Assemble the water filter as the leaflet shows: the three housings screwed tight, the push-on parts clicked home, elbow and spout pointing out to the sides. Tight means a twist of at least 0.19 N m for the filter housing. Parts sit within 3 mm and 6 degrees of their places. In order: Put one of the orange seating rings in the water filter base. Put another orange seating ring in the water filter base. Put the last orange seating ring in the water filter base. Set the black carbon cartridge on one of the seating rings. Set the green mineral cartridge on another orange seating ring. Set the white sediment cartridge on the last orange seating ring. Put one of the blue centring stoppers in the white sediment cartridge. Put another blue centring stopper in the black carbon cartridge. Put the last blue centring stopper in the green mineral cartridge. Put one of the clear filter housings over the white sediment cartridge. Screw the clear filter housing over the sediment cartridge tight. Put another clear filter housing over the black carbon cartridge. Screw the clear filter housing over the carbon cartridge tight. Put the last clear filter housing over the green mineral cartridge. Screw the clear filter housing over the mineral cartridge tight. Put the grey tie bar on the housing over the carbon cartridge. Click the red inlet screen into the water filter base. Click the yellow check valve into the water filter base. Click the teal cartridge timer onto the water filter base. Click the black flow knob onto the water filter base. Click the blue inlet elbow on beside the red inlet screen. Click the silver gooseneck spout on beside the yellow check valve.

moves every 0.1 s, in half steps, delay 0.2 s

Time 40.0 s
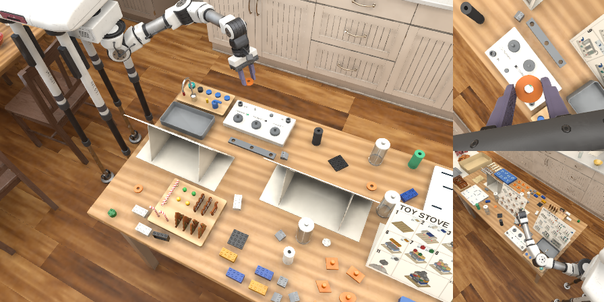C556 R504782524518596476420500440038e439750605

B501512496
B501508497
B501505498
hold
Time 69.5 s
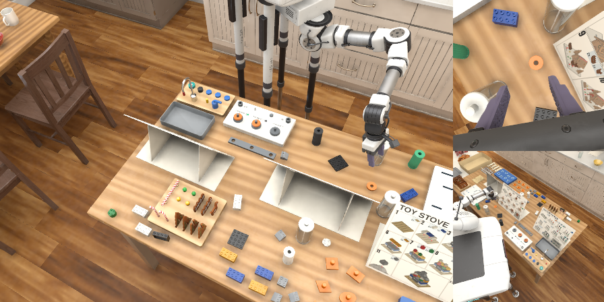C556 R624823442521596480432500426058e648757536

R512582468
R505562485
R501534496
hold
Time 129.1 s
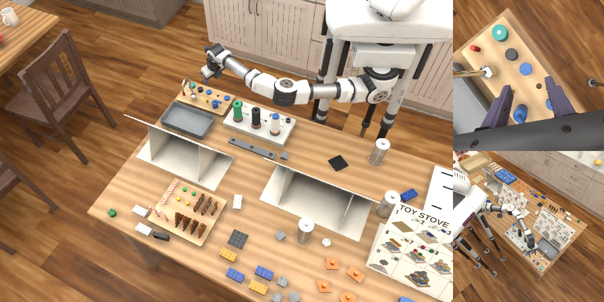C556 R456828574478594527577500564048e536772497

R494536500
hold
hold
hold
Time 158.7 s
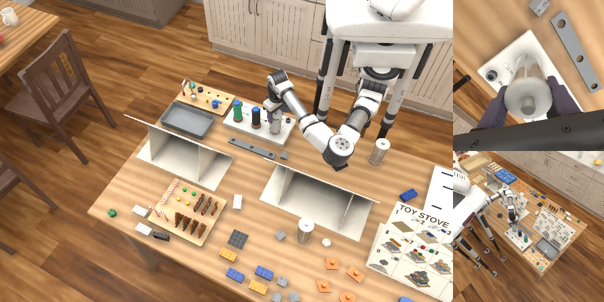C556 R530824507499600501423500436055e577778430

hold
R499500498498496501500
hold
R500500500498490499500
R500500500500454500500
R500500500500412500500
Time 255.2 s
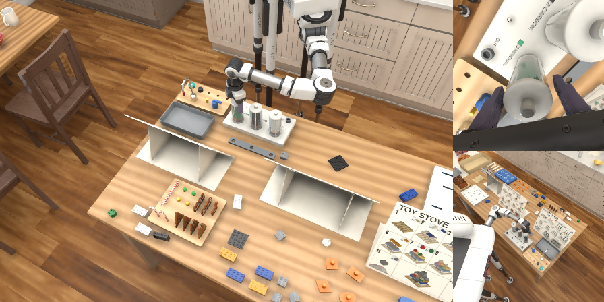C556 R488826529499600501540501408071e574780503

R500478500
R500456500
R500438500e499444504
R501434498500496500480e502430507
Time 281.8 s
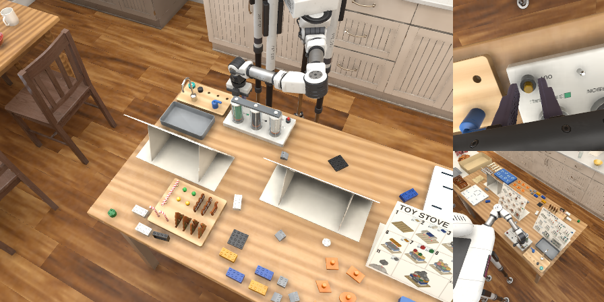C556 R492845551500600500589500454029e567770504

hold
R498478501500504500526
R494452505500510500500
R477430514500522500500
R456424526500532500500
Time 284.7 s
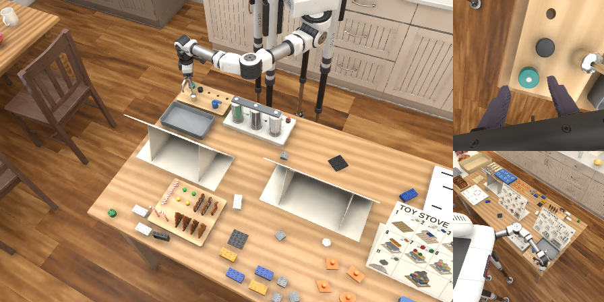C556 R430844589499600500504500400055e505777539

R501536498
R500526500
hold
R500504500
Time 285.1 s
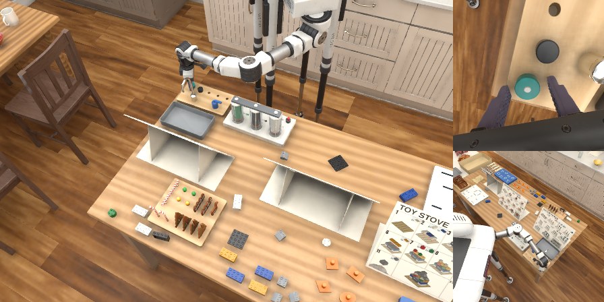C556 R430850589499600500504500400055e505780539

hold
R500500500500500500460
R500500500500500500460
R500500500500500500460
hold
R500500500500500500461
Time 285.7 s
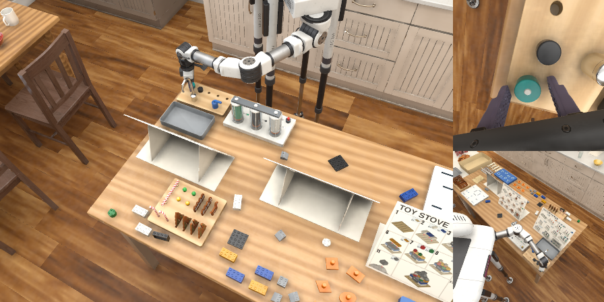C556 R430851589499600500504500400046e505781539

hold
hold
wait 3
R500478500
R502450501
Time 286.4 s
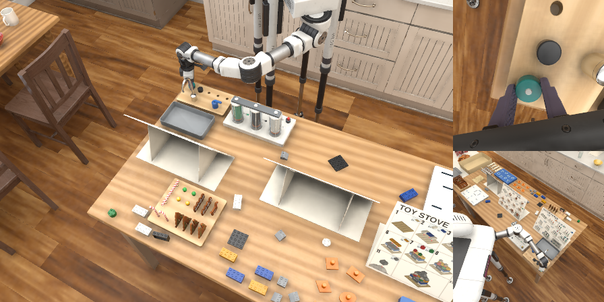C556 R430851589499600500504500400035e505781539

R505420497500498500500
R512404493501496498500
R528398483501492498500
R545402476500488500500
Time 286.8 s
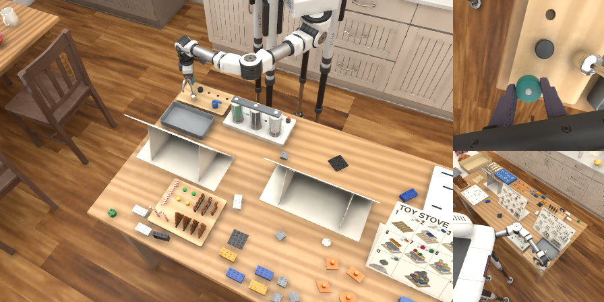C556 R431837588499600500506500400035e506773538

R563418465500480500500
R579436455501476498500
R590460446501472498500
R597478444501470498500
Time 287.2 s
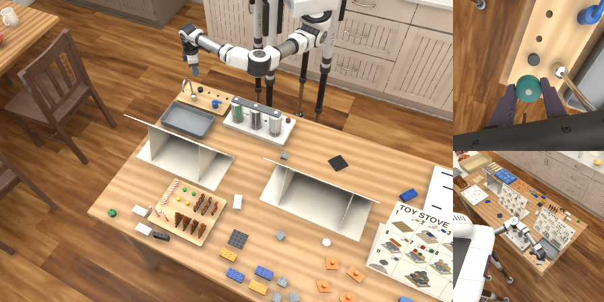C556 R441821583499600500516500401035e513765532

R601490443501470498500
R602498441501470498500
R602502441501468498500
R602502441501468498500
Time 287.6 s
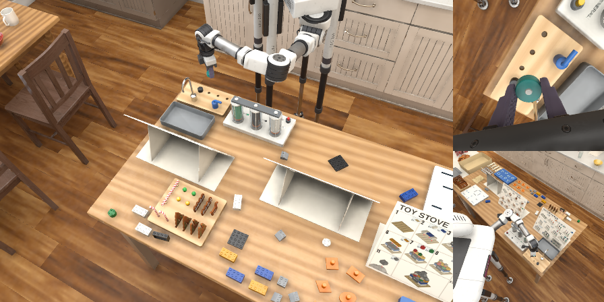C556 R461816571499600500536500407035e531760519

R601500443501468498500
R602502441501468498500
R602502441501470498500
R602502441501470498500e624506483
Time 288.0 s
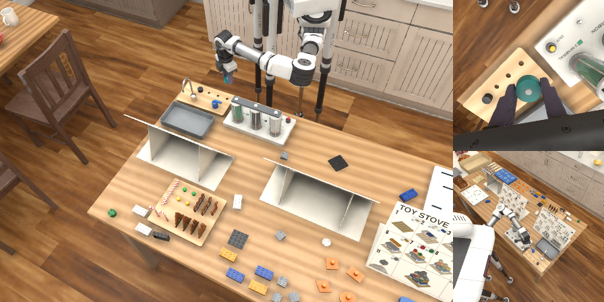C556 R481816559499600500556501417035e553759509

R601502443501468498500e626510492
R601504443501468498500
R599514442501470498500
R597526444501470498500
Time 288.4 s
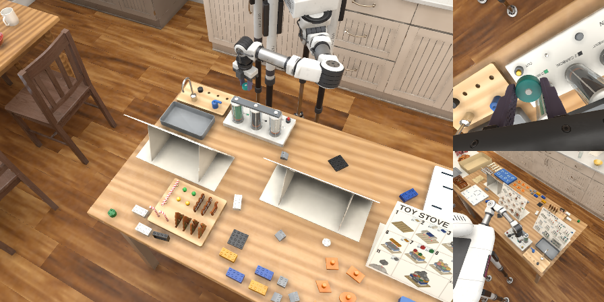C556 R505817546499600500575501434035e586760506

R589548450501472498500
R577566454498476499500
R556584467498484499500
R538592478500490500500
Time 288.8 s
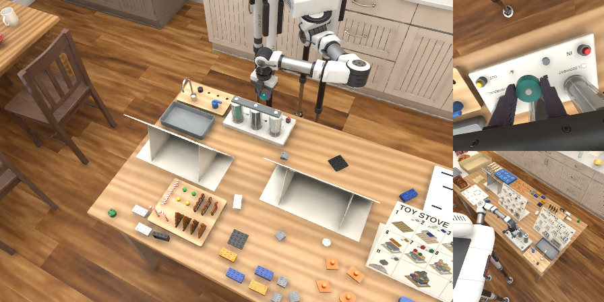C556 R523826535500600500586500449035e610766510

R520582489500494500500
R507562496
R500534500
R500512500
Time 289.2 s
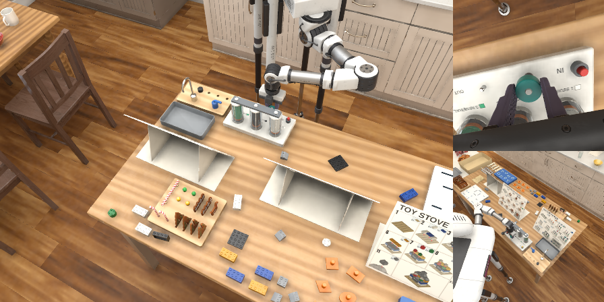C556 R528841532500600500589500454035e616773512

hold
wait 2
R499510498
R497520497
R497524497
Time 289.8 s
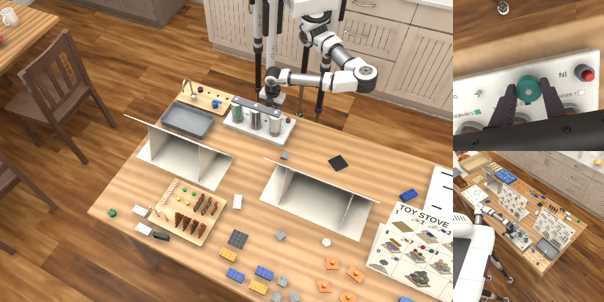C556 R528844532500600500589500454035e616775512

R498522499
R500522500
R500526500
R500524500
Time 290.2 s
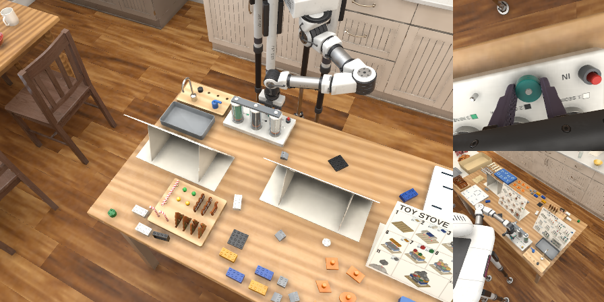C556 R528847532500600500589500454035e615777511

hold
hold
R500510500
R500502500
R500498500
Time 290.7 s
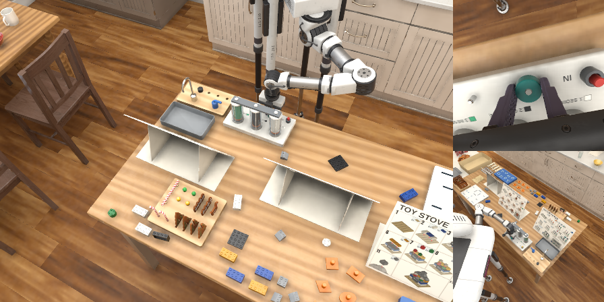C556 R528849532500600500589500454035e615778511

R500494500
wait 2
R500500500
R500504500
hold
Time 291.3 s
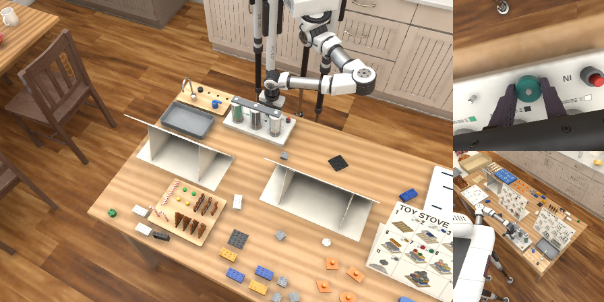C556 R528848532500600500589500454035e615777511

R500502500
hold
hold
R500502500500500500516
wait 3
R500500500
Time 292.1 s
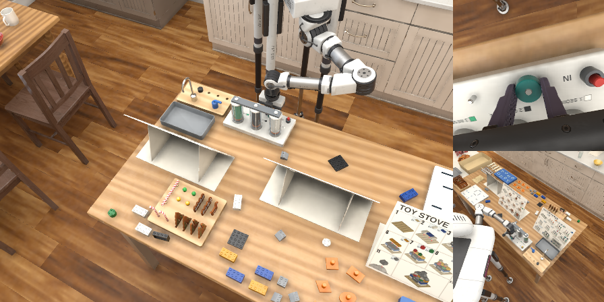C556 R528848532500600500589500454038e615777511

hold
hold
hold
R500478500500500500495
R497452503
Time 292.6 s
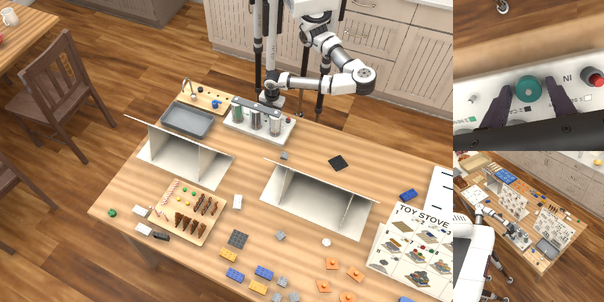C556 R528849532500600500589500454051e615777511

R483426509500502500500e478468496
R463416520500506500500e454464486
R438424533500512500500
R419442546500514500500
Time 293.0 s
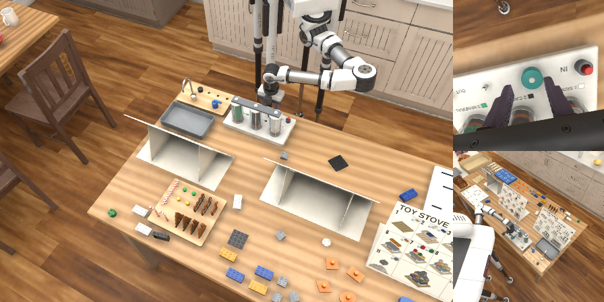C556 R526837533500600500588500453046e614773511

R404464554500516500500
R399480557500518500500
R397492558500518500500
R397496558500518500500
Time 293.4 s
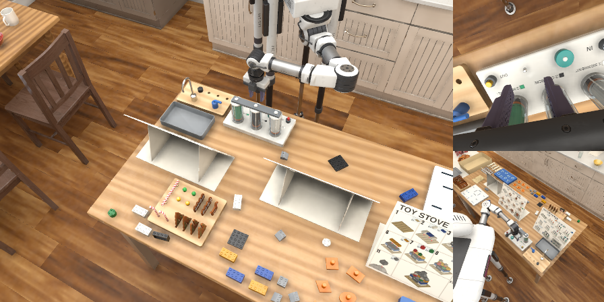C556 R509827543500600500583500444046e594766506

R397500558500518500500
R397500558499518502500
R397500558499518502500
R397500556499518502500
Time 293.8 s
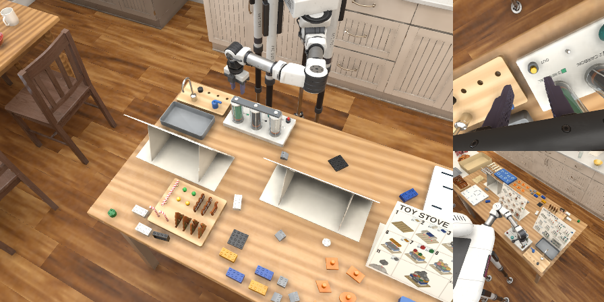C556 R485826556501600500574499433046e559765506

R397500556501518502500
R397502558501518502500
R397508558499518502500
R400518555499518502500
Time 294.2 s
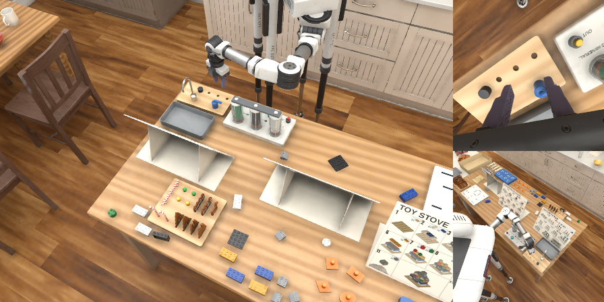C556 R463826568500600500565500424046e535765515

R407534551499516502500
R420550543499514502500
R450560527
R478556510
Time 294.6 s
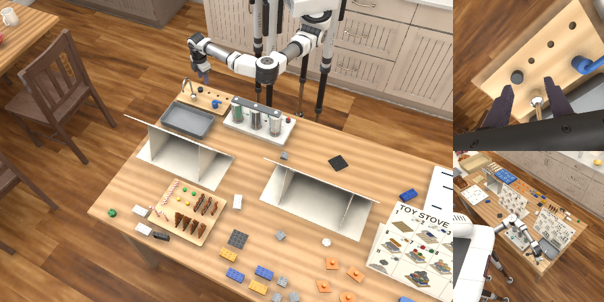C556 R446831578500600499556499417046e521768524

R496536501
hold
R501502498502502501500
hold
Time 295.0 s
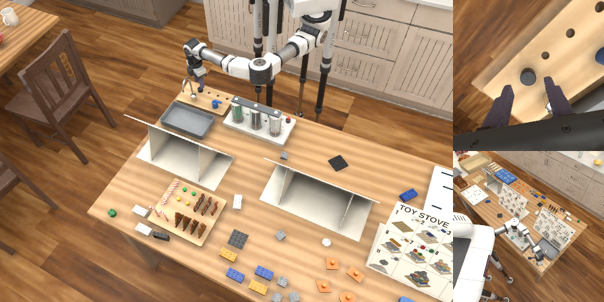C556 R441840581500600499554499416046e514774529

R501500498500500500500
R500502500
R500514500
R499530502
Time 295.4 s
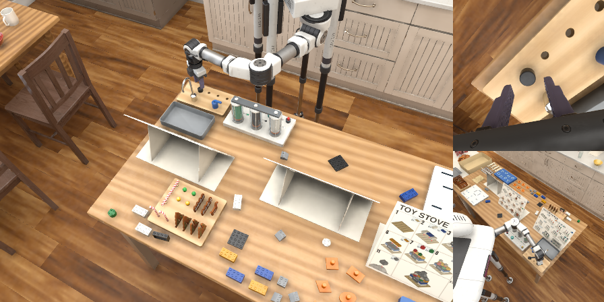C556 R441840581500600499554500416046e515774529

R500538500
R498540499
R500534500
R500524500
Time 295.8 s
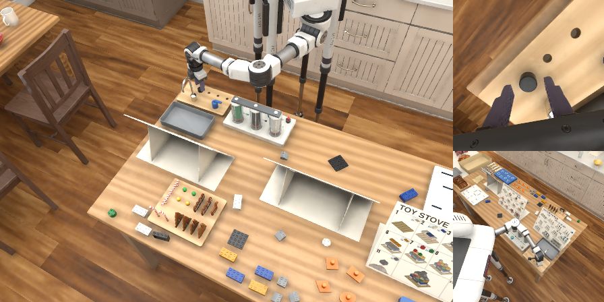C556 R441846581500600499554500416046e514776529

R500512500
hold
hold
R500500500500500500460
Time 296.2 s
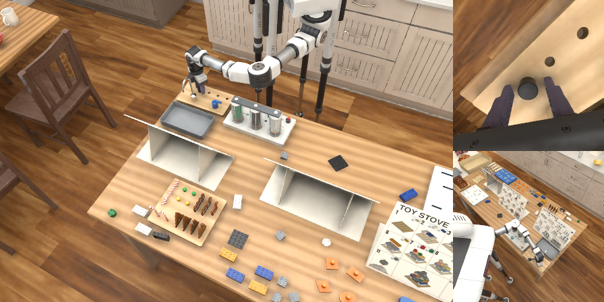C556 R441851581500600500554500416046e514779529

R500500500500500500460
R500500500500500500460
hold
hold
R500500500500500500467
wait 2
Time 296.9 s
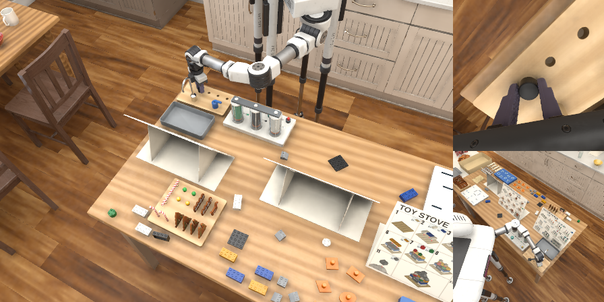C556 R441851581500600500554500416027e514779529

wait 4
R502480499500498500500
R510460495500496500500
R534446479500490500500
R561446464502484501500
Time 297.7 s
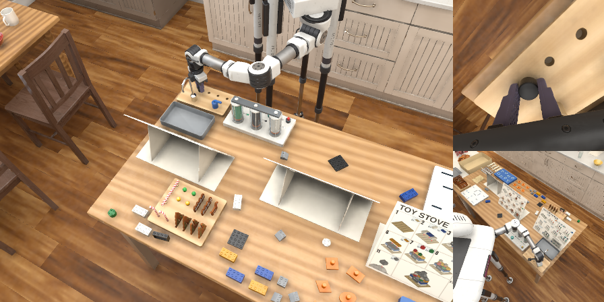C556 R442847580500600499555500416027e515777528

R581454454502482499500
R591466448501482498500
R594474447499480498500
R596478446501480498500
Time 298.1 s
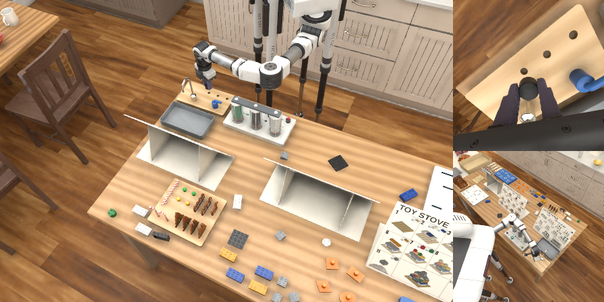C556 R457837572499600500564501423027e529771518

R596484446501480498500
R599488444501480498500e606494461
R597492444501480498500
R597494444501480498500
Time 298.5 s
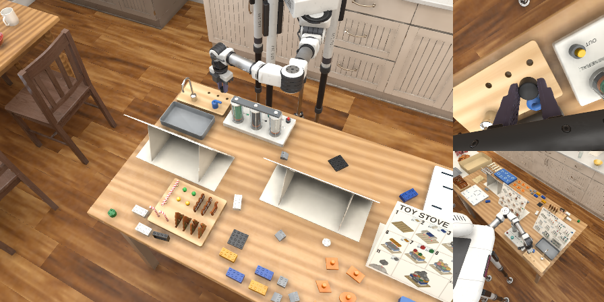C556 R474834562499600500573501432027e544768510

R597500444501480498500
R596506446501480498500
R593518449500480500500
R584528452500482500500
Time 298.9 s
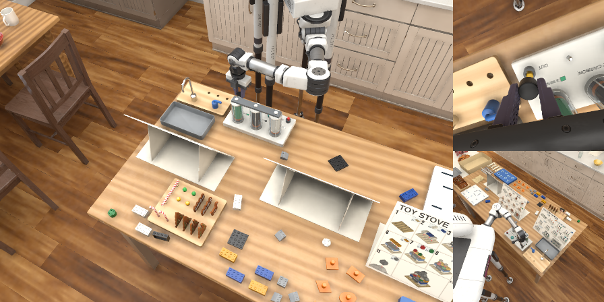C556 R494833550500600500582501443027e568767504

R556538467499488498500
R528542483499492498500
R508528494
R502510499500498500500
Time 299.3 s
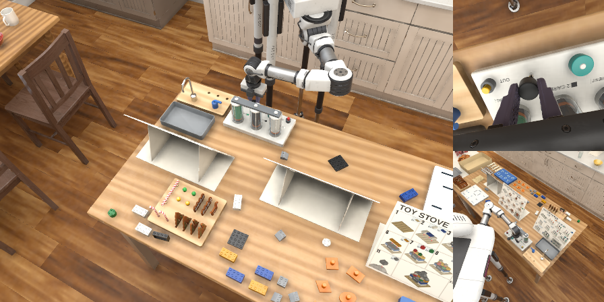C556 R509840542500600500588500453027e590770504

hold
hold
R500510500
R501520498
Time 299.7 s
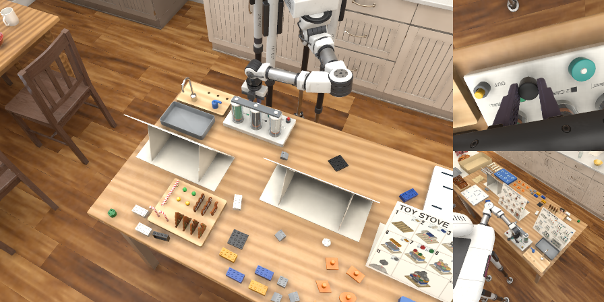C556 R509841542500600500589500454027e590771504

R501526498
R500524500
R500522500
R500522500
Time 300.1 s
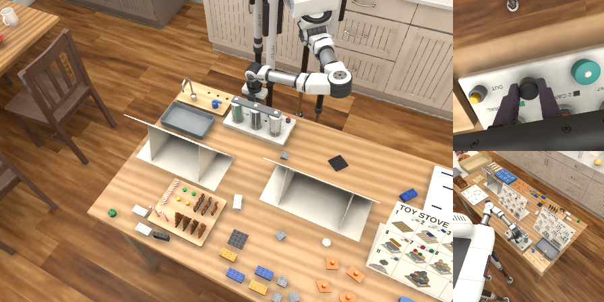C556 R509845542500600500589500454027e590772504

R500518500
R500522500
R501522498
hold
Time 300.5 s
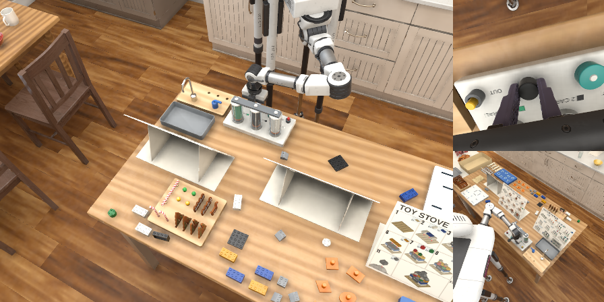C556 R509848542500600500589500454027e589774504

hold
hold
R501510498
R501500498
R501496498
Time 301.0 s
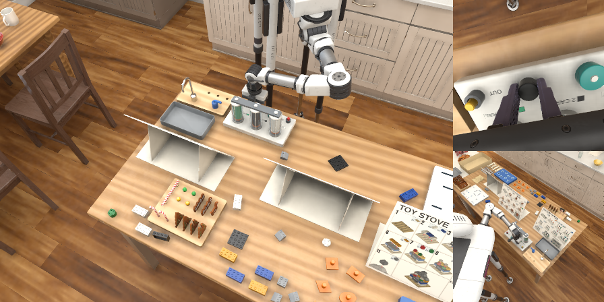C556 R509848542500600500589500454027e590774504

R501494498
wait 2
R501500498
R501504498
R501502498
R501500498
